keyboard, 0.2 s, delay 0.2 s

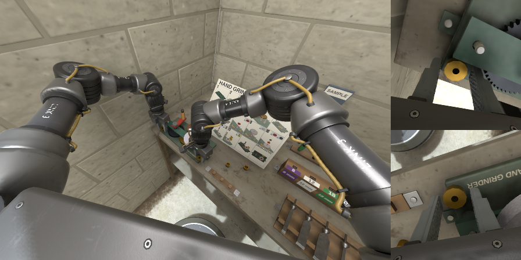R 22 582 323, 0 100 0, -67 0 74, 38. L -196 582 519, 0 100 0, 84 0 -54, 38. Base. Camera 614, 0 76 65, 100 0 0

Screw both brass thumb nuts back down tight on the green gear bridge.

R> x38 L> x38
